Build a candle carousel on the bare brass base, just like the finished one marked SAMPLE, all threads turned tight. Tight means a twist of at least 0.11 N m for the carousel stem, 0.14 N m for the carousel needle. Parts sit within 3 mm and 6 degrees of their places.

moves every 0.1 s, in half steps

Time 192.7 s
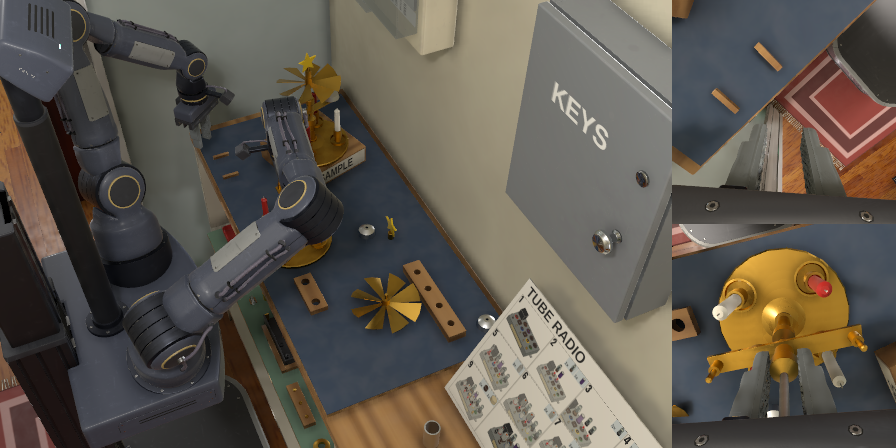C547 R464809563500600500482500598021e480742487 L411814617500600500456500410027e362708579

R503502497499612499500
R501502496499616499500
R501502496499612499500
R501502496499612499500e476474502
R503502494499612499500
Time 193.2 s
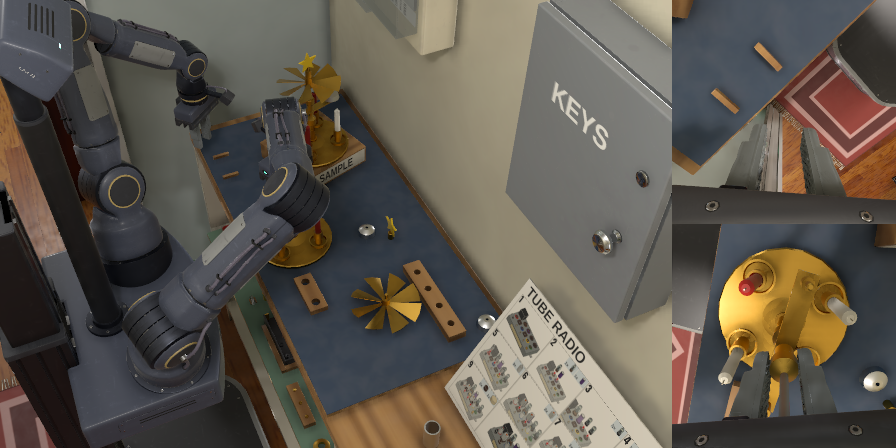C547 R464810563500600501577500563021e475735487 L411814617500600500456500410027e363708579

R501502496499612499500
R500502494497612500500
R500502494497612500500e475478503
R500502494499614499500
R500502494500612500500
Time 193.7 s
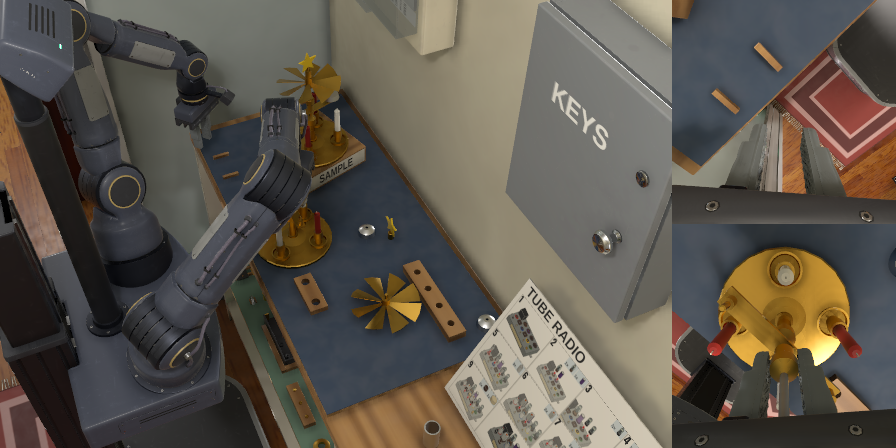C547 R464810563500600500593500464021e468729488 L411814617500600500456500410027e362708579

R500502494499612501500
R499502496497614500500
R499502496497610500500e475482506
R499502496500612500500
R499502496500610500500
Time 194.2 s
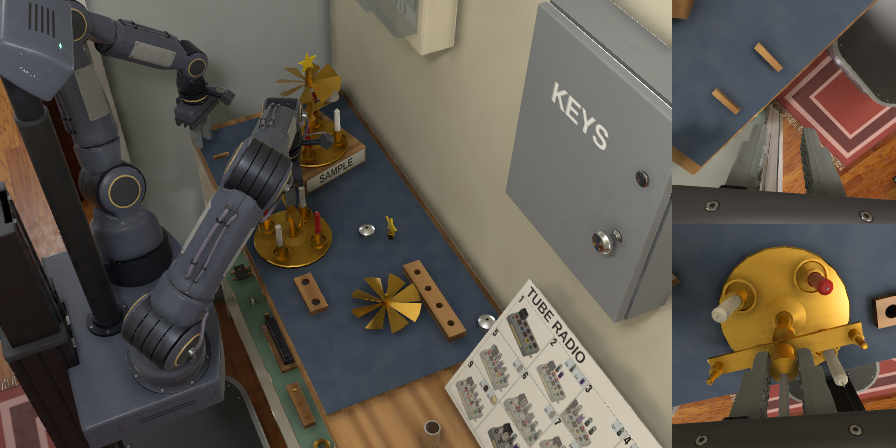C547 R464810563500600500513500401021e460723490 L411814617500600500456500410027e363708579

R499502496499610499500
R499502496499610499500
R499500496499612501500e473488508
R499500499499612501500
R499500499500610500500
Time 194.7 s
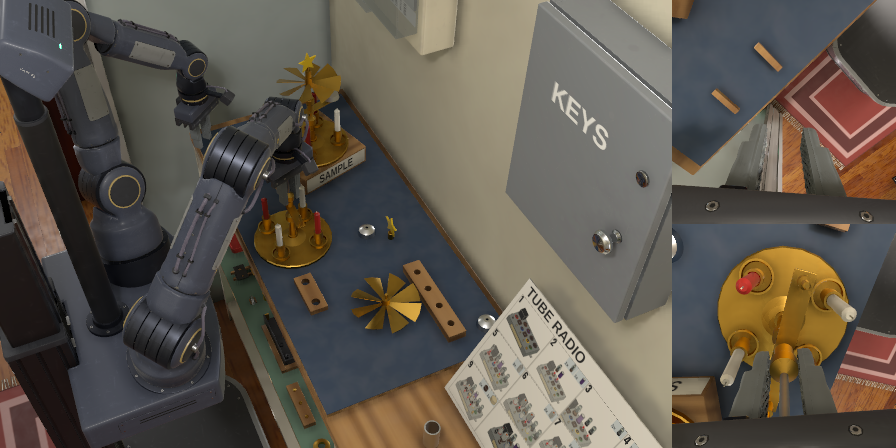C547 R464810563499600500420500440021e452719493 L411814617500600500456500410027e363708579

R499500499499610499500
R499500499499604499500
R500500497500564500500
hold
hold
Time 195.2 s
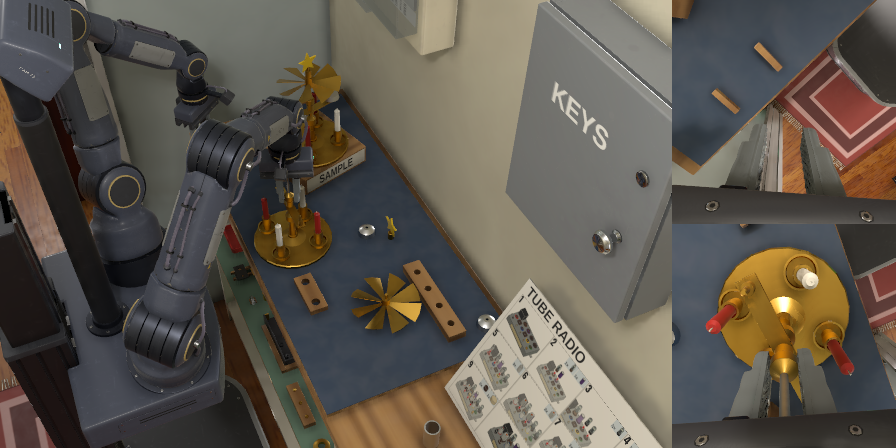C547 R464810563500600500400500496021e445717495 L411814617500600500456500410027e363708579

R499500499500500500500
hold
R499502499500500500510
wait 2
R500502497
R500500497500492500500
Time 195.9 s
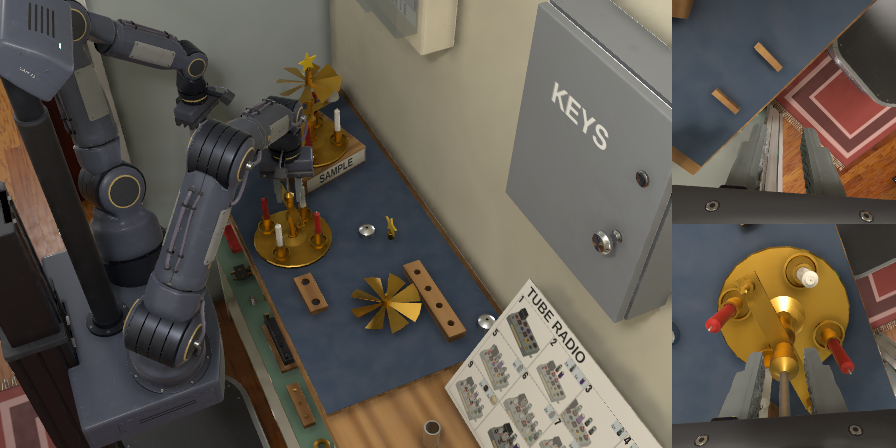C547 R464810563500600500400500496031e445718496 L411814617500600500456500410027e363708579

R499500496500454500500e520502488
R499502496500414500500
R499502496501394501500
R499502496501390501500
R500502497500392500500
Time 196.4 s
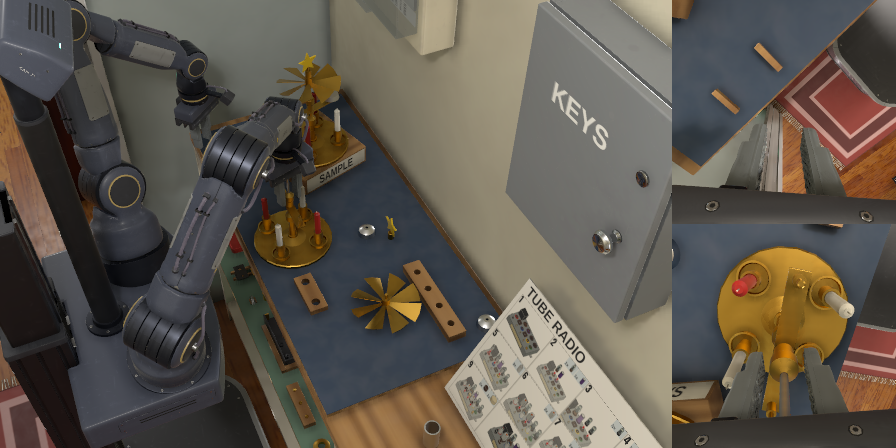C547 R464810563499600500430499429031e452719493 L411814617500600500456500410027e363708579

R500502497501390499500
R499500499501394501500
R499500496500392500500e532516487
R500502497500392500500
R500502497500392500500
